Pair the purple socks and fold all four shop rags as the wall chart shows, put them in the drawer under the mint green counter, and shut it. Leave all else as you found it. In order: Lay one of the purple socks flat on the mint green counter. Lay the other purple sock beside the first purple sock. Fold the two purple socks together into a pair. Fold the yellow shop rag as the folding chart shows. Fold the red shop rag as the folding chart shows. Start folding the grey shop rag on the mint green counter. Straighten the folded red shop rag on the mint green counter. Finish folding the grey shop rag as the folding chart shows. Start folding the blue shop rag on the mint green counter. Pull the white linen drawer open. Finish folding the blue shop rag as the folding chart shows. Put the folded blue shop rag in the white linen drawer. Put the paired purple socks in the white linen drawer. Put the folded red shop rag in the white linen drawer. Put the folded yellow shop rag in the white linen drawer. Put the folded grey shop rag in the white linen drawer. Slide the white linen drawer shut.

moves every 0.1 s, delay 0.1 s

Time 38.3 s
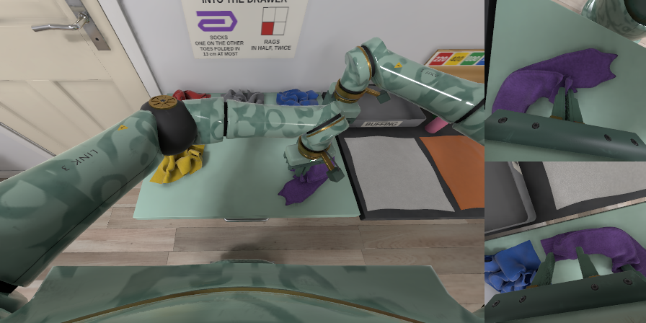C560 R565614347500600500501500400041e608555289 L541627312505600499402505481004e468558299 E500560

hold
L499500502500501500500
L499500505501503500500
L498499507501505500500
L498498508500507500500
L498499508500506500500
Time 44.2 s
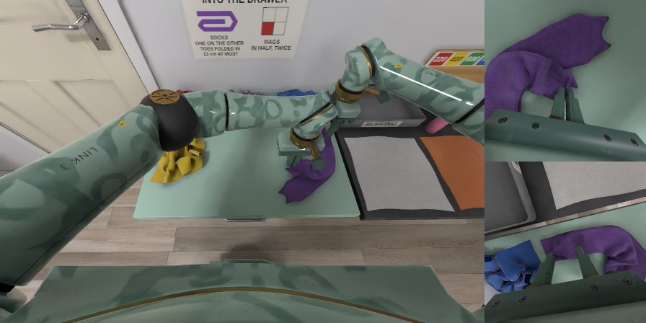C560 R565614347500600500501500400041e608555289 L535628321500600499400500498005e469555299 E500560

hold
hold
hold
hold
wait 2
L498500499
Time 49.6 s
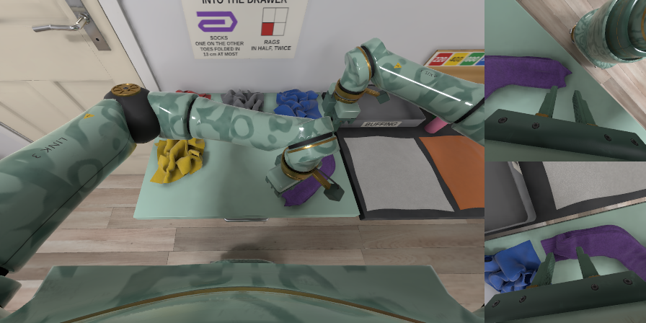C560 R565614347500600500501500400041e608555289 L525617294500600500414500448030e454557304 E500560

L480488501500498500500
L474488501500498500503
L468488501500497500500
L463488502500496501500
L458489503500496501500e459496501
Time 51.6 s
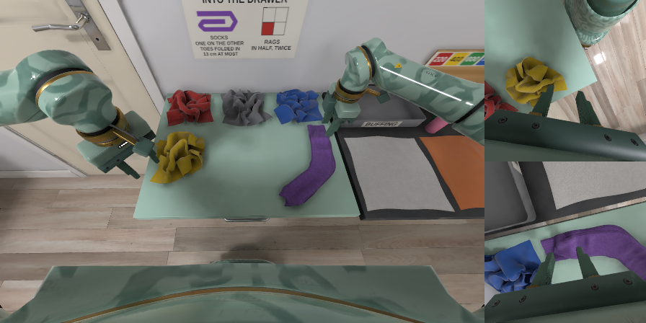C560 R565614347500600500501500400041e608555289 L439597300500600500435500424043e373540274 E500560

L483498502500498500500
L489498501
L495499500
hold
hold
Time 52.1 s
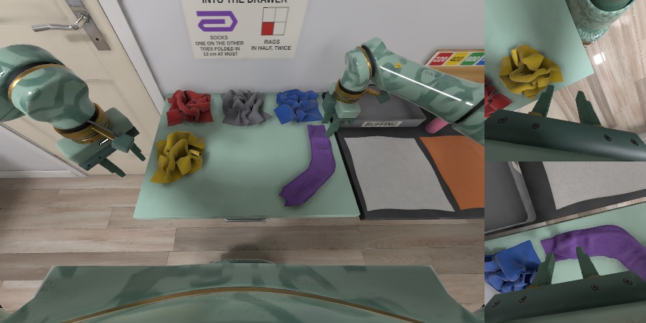C560 R565614347500600500501500400041e608555289 L433596301501600500437500423043e369538266 E500560

R500502502500500500496
R499505504500500500492
R498509507
R497511509500500500496
R497512508
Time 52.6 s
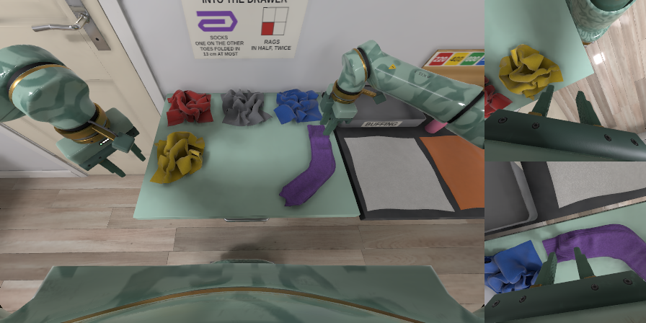C560 R565617349500600500501500400029e606556290 L433596301500600500437500422043e369538267 E500560

R498511506
R499510504
R500509502
R500509501
R500508500
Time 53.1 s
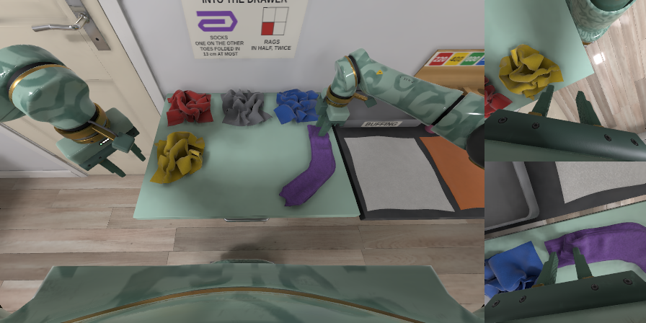C560 R564622352500600499501499400029e603559292 L433596301500600500437500423043e369538267 E500560

R500506500
R500504500
hold
hold
R500500500501500500493
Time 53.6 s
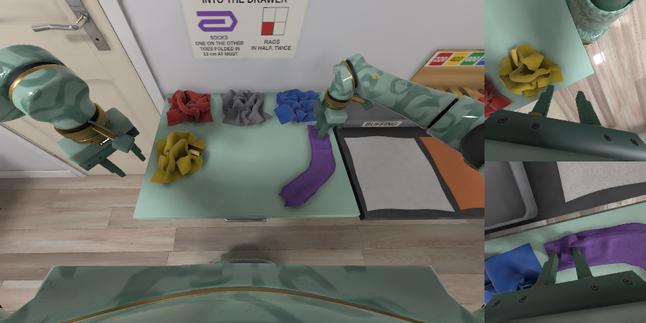C560 R564625352500600500501500400029e602560292 L433596301500600500437500422043e369538267 E500560

hold
hold
hold
R500501499500500500490
R500501499500500500490
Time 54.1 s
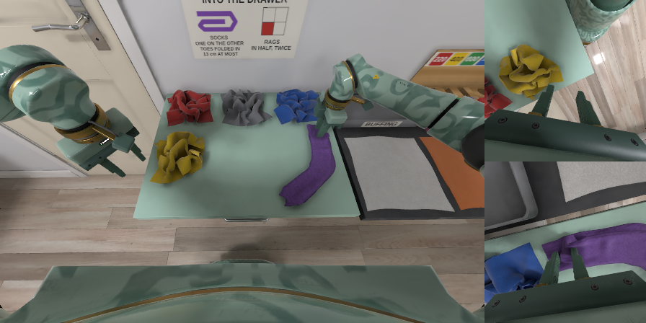C560 R564625352500600500501500400013e602560292 L433596301500600500437500422043e369538267 E500560

hold
R500500500
R500500500500500500495
hold
R500500500500500500503
hold
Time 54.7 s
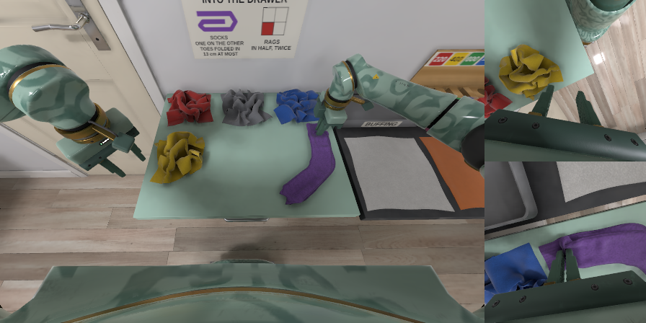C560 R564625352500600500501500400005e602560292 L433596301500600500437500422043e369538267 E500560

hold
R500500499500500500495
hold
hold
hold
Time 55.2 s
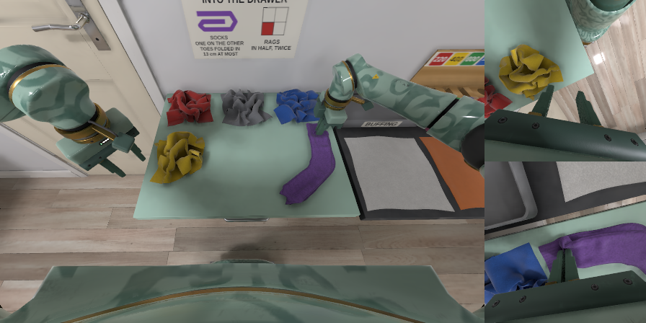C560 R564625352500600500501500400002e602560292 L433596301500600500437500422043e369538267 E500560

R500500500
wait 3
R500498500
R500495501
R500491501
R500488501
R500487502
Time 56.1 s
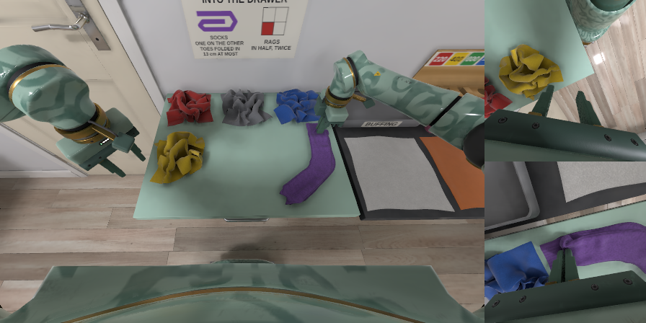C560 R564623352500600500501500400002e602559292 L433596301500600500437500422043e369538267 E500560

R500487503
R499490503
R499492503
R499497503
R500501504
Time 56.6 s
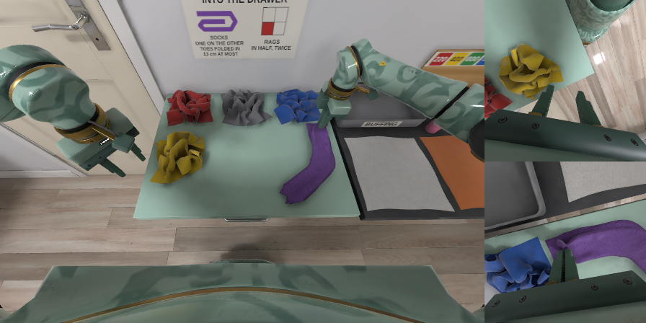C560 R563617354500600500501500400002e602556293 L433596301500600500437500422043e369538267 E500560

R500504505
R500505506
R499504504
R500503503
hold
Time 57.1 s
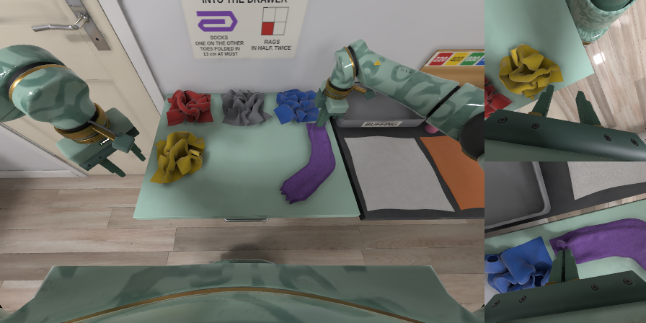C560 R563620356500600500501500400002e599557295 L433596301500600500437500422043e369538267 E500560

R500500500
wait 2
R500502499
R500505499
R500507498
R500508498
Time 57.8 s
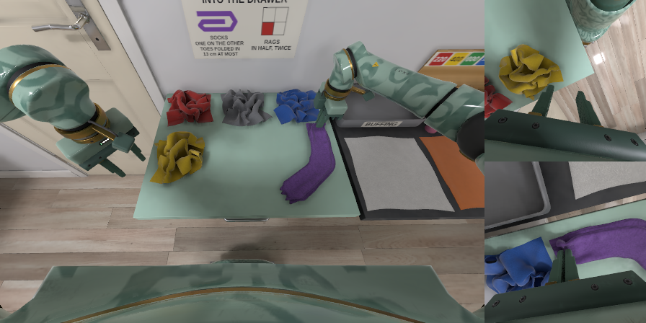C560 R563621356500600500501500400002e599558295 L433596301500600500437500422043e369538267 E500560

R500508498
R500506498500500500510
R500503499500500500507
R500501500501500500507
R500500501
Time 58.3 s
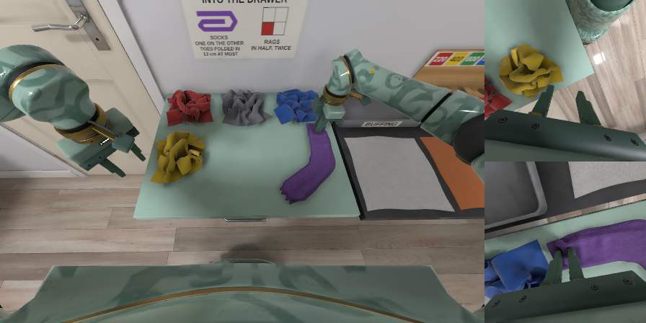C560 R563625356500600500501500400011e599559294 L433596301500600500437500422043e369538267 E500560

R500499502500500500504
R500495502
R500491501500500500503
R500485501500501500500
R500480501500502500504
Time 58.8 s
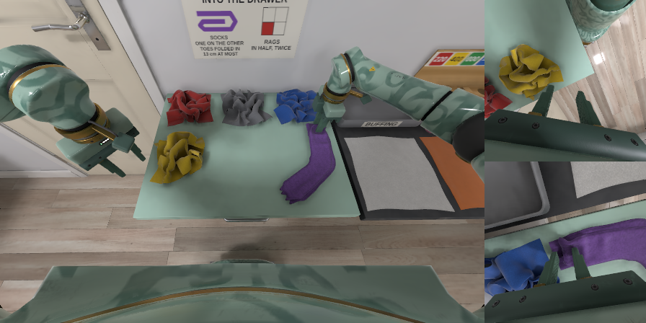C560 R563623357500600500501500400026e599558295 L433596301500600500437500422043e369538267 E500560

R500478501500502500500
R500480500500502500503
R501482497500504500500
R501484493500506500503
R502483488500509500500
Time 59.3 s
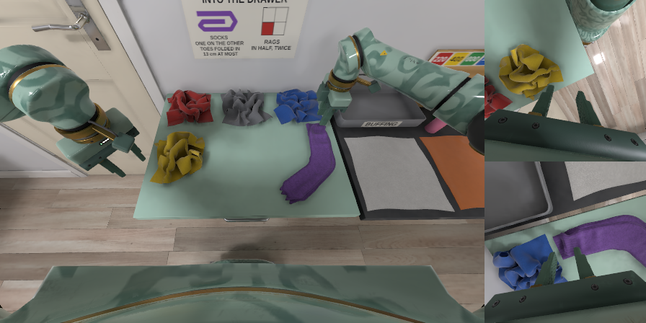C560 R563613357500600500496500400033e600553295 L433596301500600500437500422043e369538267 E500560

R503483483500511500504e514498490
R504484478500513500500
R504485476500514500503
R504485476500514500500
R504486475499514500503
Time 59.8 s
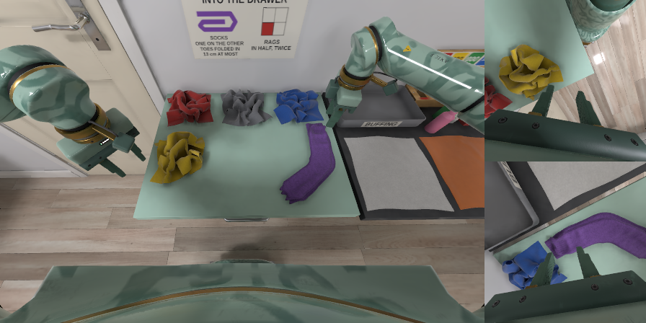C560 R565605348500600501476501403043e608552290 L433597301500600500437500422043e369538267 E500560

R504489477499513500500
R503491480499511500504
R502493485499509500500
R501495490500506500500
R501498495
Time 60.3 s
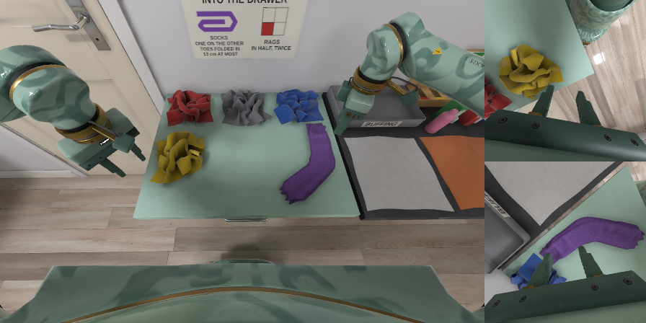C560 R567599337501600500456500410050e615550284 L433597301500600500437500422043e369538267 E500560

hold
hold
hold
R498500497
R496500495500502500497
R492502491500504500500
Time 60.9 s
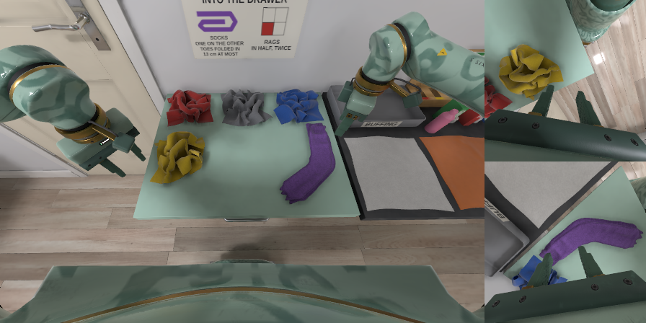C560 R567599335501600500454501411050e616550283 L433597301500600500437500422043e369538267 E500560

R489503487500505500497
R486504483501505499500
R483505480501507499500
R480506477501508499500
R479507476501509499497
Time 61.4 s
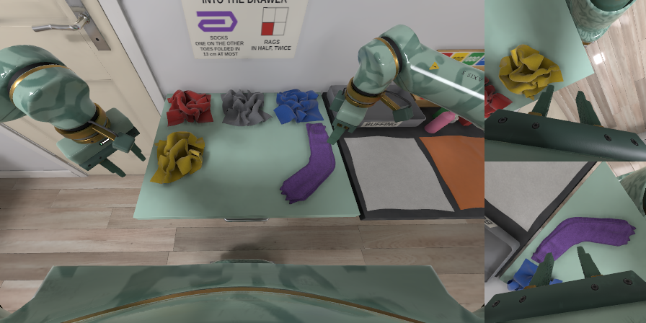C560 R561601328502600501446502416046e615553283 L433596301500600500437500422043e369538267 E500560

R477508474501509498500
R476508473502509498500
R476509472502510499500e491504507
R476510472502510499500e491503508
R477510473501509499500e488503510
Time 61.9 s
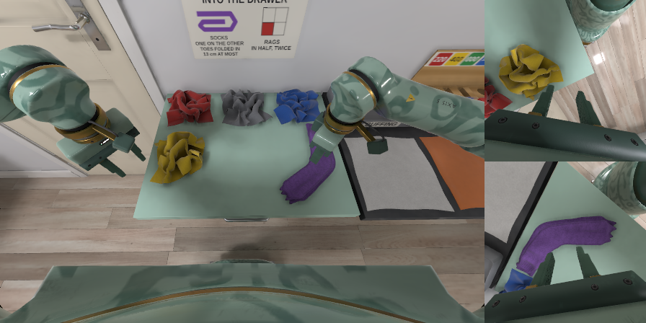C560 R549606315505600504433506426043e612557285 L433597301500600500437500422043e369538267 E500560

R478510474501509499496e487502511
R480510477501509499500e487498513
R481510478501508500497e486497513
R484510481501506500500e487498511
R487510484501505500500e487500509
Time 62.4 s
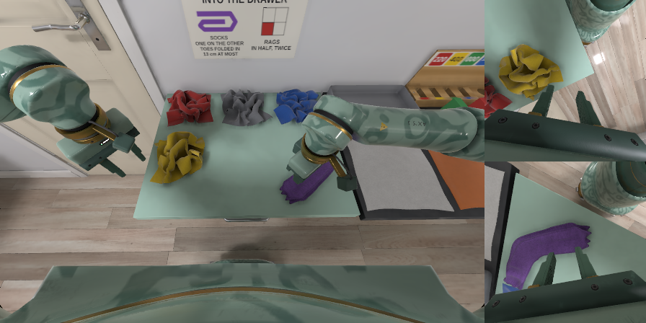C560 R538611302508600505422509438038e605557291 L433596301500600500437500422043e369538267 E500560

R490511488501504500500e490501507
R494510491e493502504
R497511495500501500497e496502502
R499512497500500500497e497502501
R499514499e498500501
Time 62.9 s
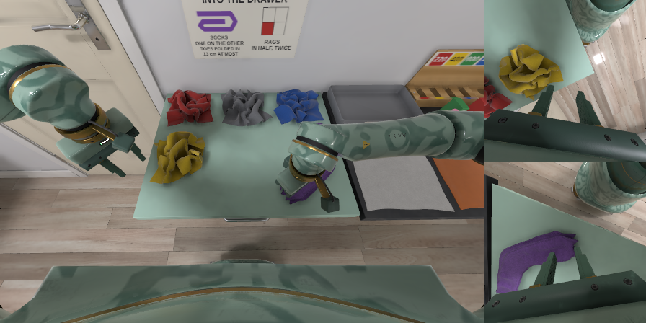C560 R534617296509599506418511443035e600557294 L433596301500600500437500423043e369538267 E500560

R500515499e498499501
R500514499
R500513498
R500510498
R500506499
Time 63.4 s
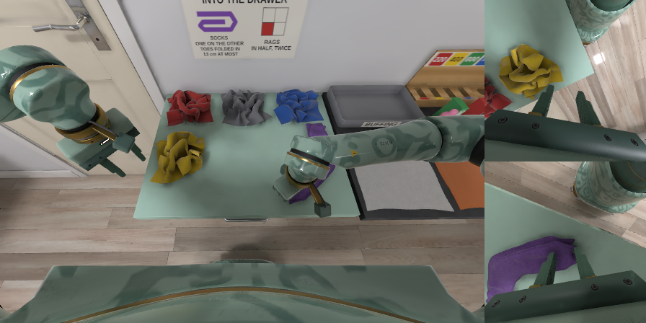C560 R533625296509599506418511443035e599559294 L433597301500600500437500422043e369538267 E500560

R500503500
R500502500500500500493
hold
hold
R501502500500500500504
hold
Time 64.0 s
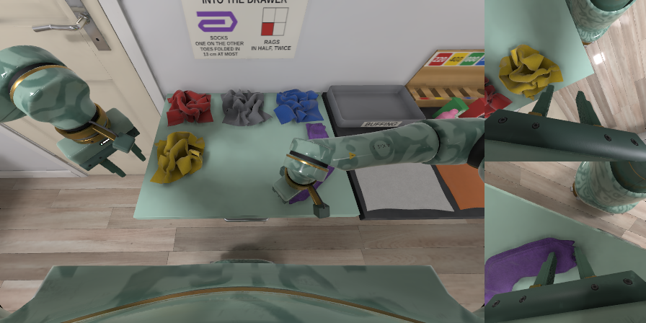C560 R533626296508599506418510443034e599559294 L433597301500600500437500422043e369539267 E500560

hold
hold
R500502500501500499493
hold
R501502500
hold
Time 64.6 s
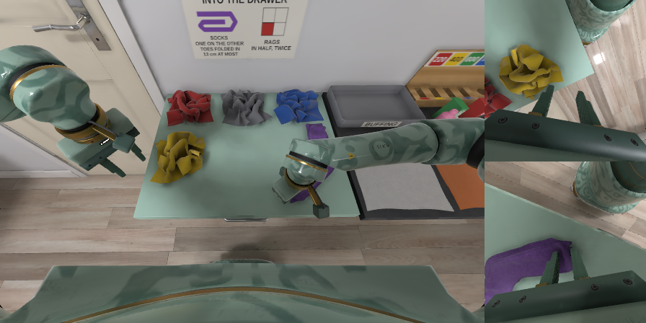C560 R533626296509599506418511443021e599560294 L433597301500600500437500422043e369538267 E500560

R501502500500500500494
hold
hold
hold
R501501500500500500494
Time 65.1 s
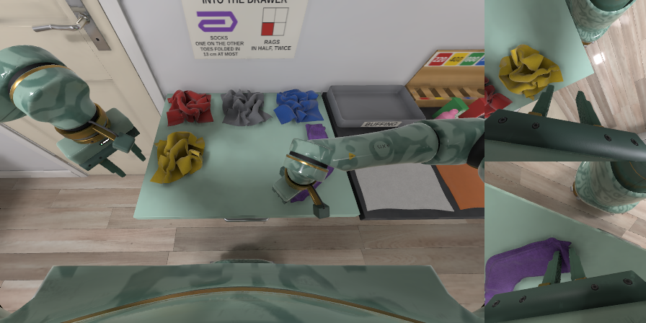C560 R533626296509599506418510443016e599560294 L433597301500600500437500422043e369538267 E500560

hold
hold
hold
R500501499500500500497
hold
R500502499500500500503
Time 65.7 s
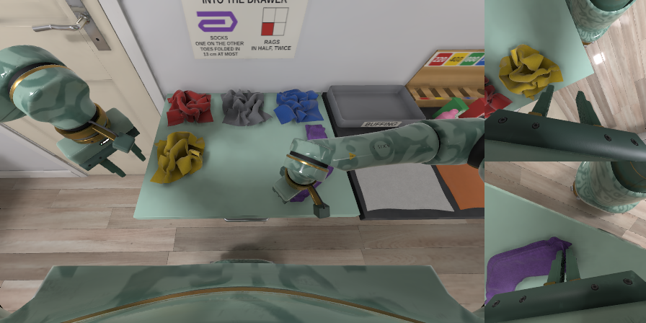C560 R533626296509599506418511443005e599559294 L433597301500600500437500422043e369538267 E500560

hold
R500501499500500500495
hold
hold
hold
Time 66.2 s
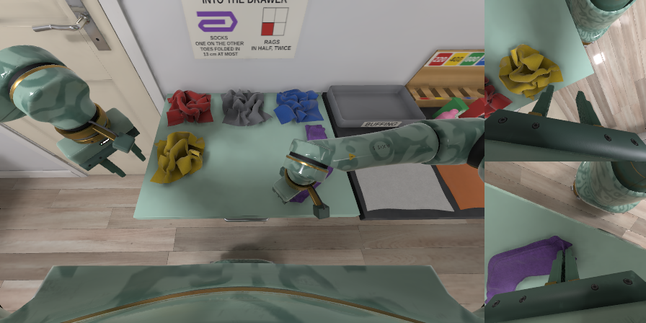C560 R533626296509599507418511443003e599559294 L433597301500600500437500422043e369538267 E500560

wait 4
R502498500
R503494502
R504489504500499500500
R505486505
R507485507499498501500
R508485508497497503500
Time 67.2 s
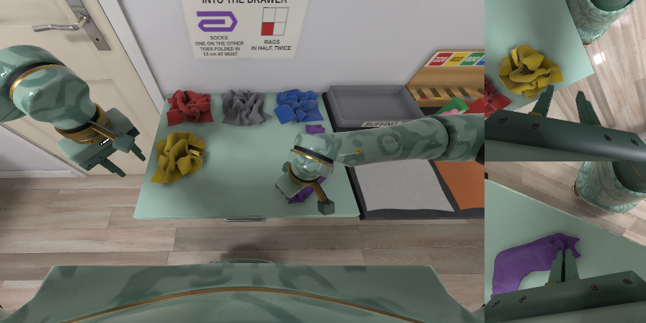C560 R535622298509599507419511443003e601557294 L433597301500600500437500423043e369538267 E500560

R510485511495496506500
R511487511494496507500
R509490510494497507500
R506493507496498505500
R503496504498498503500
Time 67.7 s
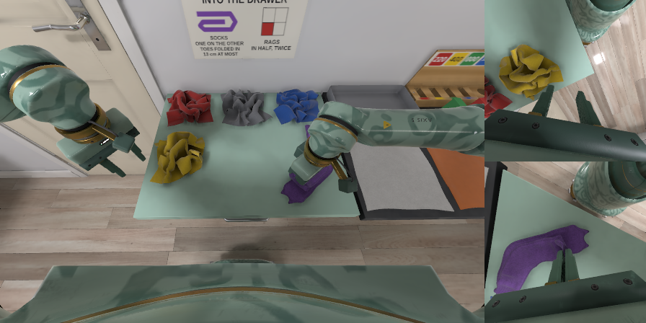C560 R539615303499600499422498437003e610552289 L433597301500600500437500422043e369538267 E500560

R501498501499499501500
hold
hold
R502499502499499501500
R504497505498498502500
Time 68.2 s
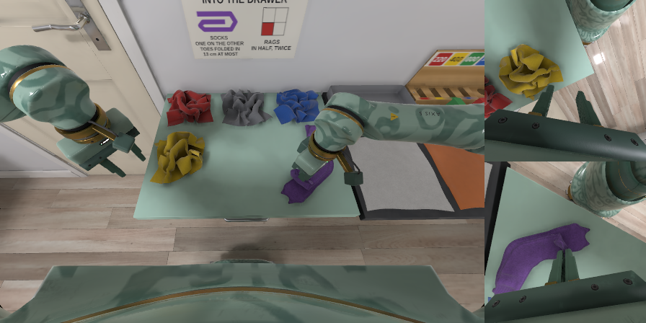C560 R540614304496600496423495436003e611551287 L433597301500600500437500422043e369538267 E500560

R508495508496497503500
R510493511494497504500
R512493514493496505500
R513493516493495506500
R513494515493494506500
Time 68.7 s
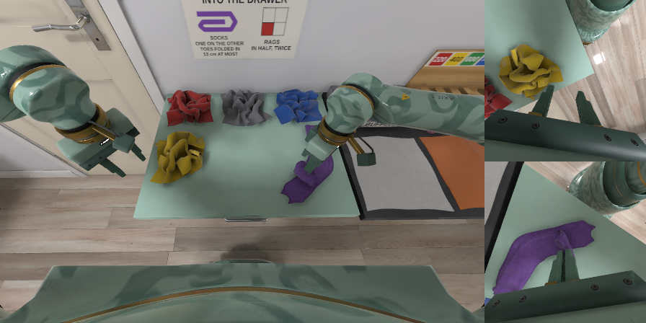C560 R545612309490599487428484433003e614549285 L433597301500600500437500423043e369538267 E500560

R513496514494495506500
R513499514494495505500
R513502514494495505500
R513504514494495505500
R514506514495495505500
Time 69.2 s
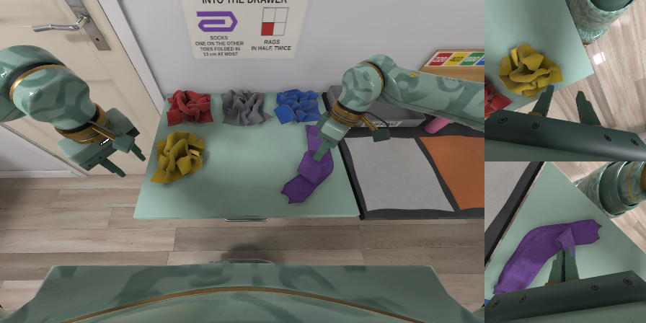C560 R551611317482595474437468429003e615548285 L433597301500600500437500422043e369538267 E500560

R513508514495494505500
R512509514495494505500
R510509512496495505500
R510510510497496504500
R508511508497496503500
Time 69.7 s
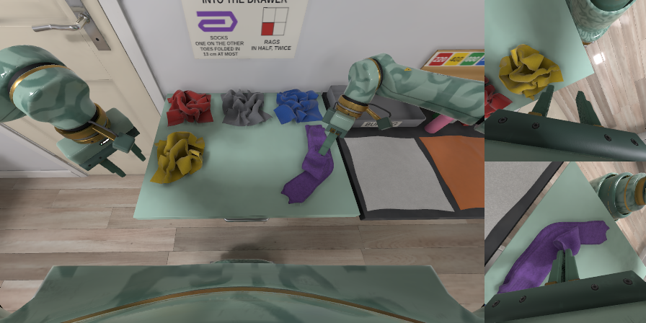C560 R557615325476590464448457427003e612549287 L433597301500600500437500422043e369538267 E500560

R507512507498496503500
R505514506498496503500
R505514505499496502500
R503512504499497501500
R502508503499498501500
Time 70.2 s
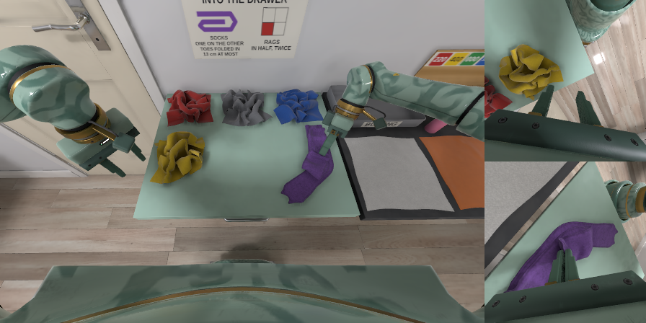C560 R560622328474587459455451425003e607552290 L433597301500600500437500422043e369538267 E500560

R501504501
hold
hold
R502499501
R504499503
R506499506
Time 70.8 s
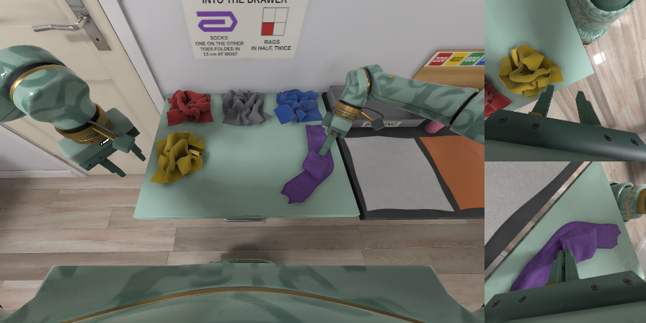C560 R561623329474587458456450425003e606553291 L433597301500600500437500423043e369538267 E500560

R507499507
R507498506
R506498505
hold
hold
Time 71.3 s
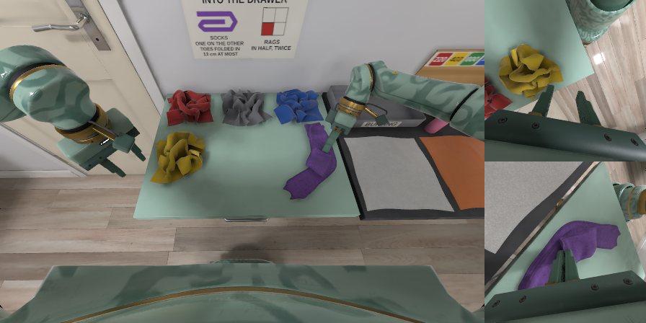C560 R564623332474587458456450425003e605553292 L433597301500600500437500423043e369538267 E500560

hold
R500500500500500500510
R501500501500500500515
R501500502
R502499503501500500504
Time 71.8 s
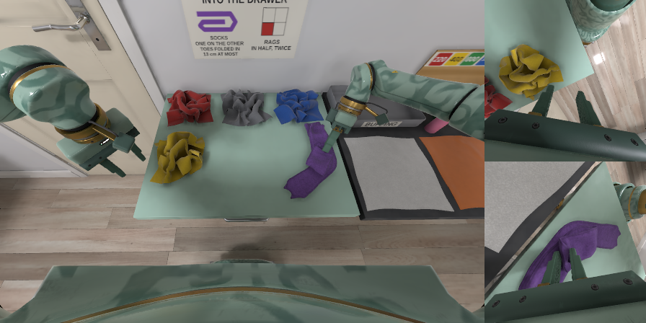C560 R565623333474587458456450425018e604553293 L433597301500600500437500422043e369538267 E500560

R503497505
R505495508501500499504
R506491510501500498500
R507488511502501498504
R506487510503501498500
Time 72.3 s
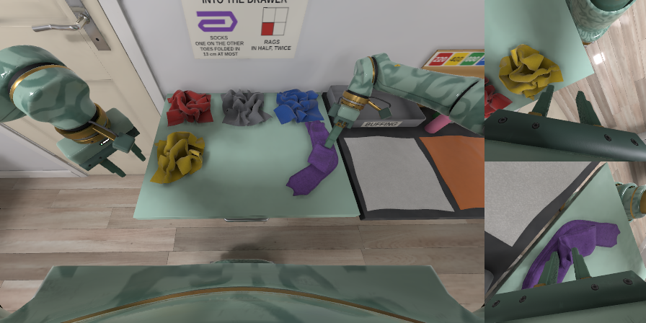C560 R567620337475588459455452424029e603551294 L433597301500600500437500422043e369538267 E500560

R504487507504501497500
R500488502504501497500
R497488498504502496500
R494488493504503496500
R491488490504504495500
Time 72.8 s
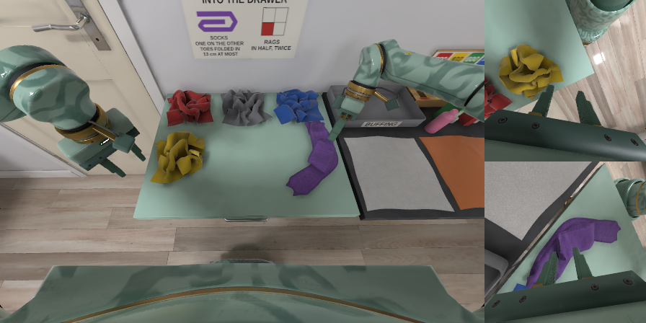C560 R567614338479592466451460423029e605547293 L433597301500600500437500423043e369538267 E500560

R488488486505505494500
R485488483505505494500
R484488482506506494500
R483489481506506494500
R483491480505506495500
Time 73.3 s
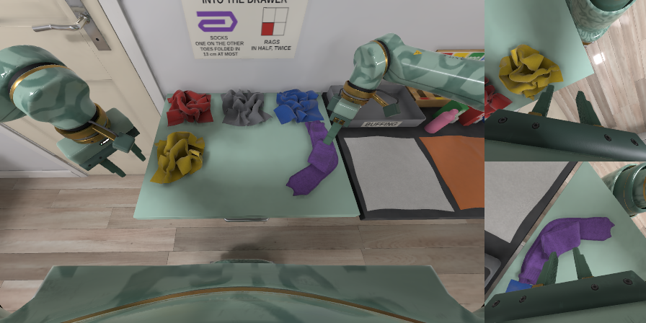C560 R561608330487596477440474425029e612544289 L433597301500600500437500422043e369538267 E500560

R482492480505506495503
R483494481504506496500
R485496482504505497500
R485499481503504497500
R485502481503504497500
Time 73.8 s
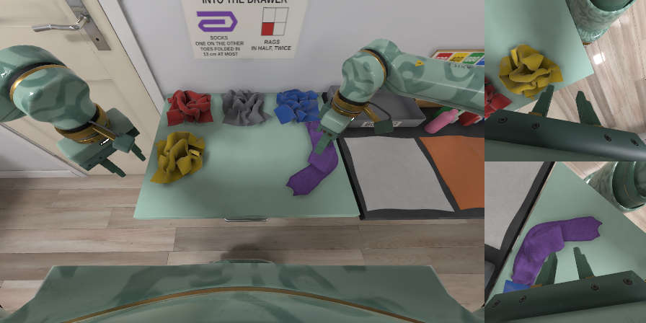C560 R552605320493599486431486430032e614543287 L433597301500600500437500422043e369538267 E500560

R484505480503505498500
R484507478504505498500
R483509477503505498500
R483510477503505498500
R483511478503505498500
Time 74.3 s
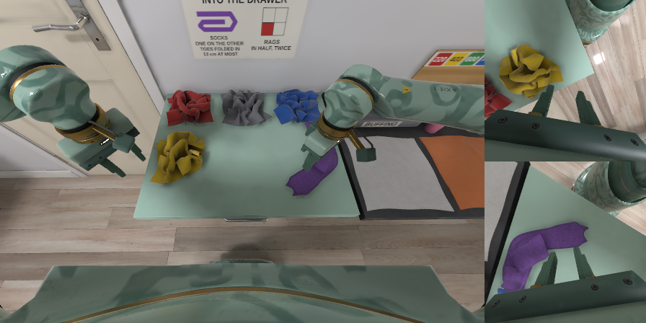C560 R544609310497600493424493435032e612546287 L433597301500600500437500422043e369538267 E500560

R484511479503504499500
R485512480503504499500
R486511481503503499500
R488510483502503499500
R490508486502503499500
